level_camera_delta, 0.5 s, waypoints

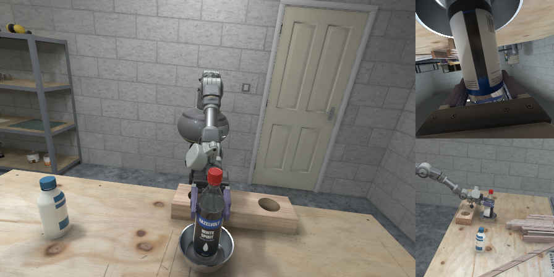R 37 332 403, 1 26 -96, 100 0 1, 70. Camera 484, 3 34 94, 100 -9 0

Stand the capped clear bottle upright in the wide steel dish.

R500511501500500500491
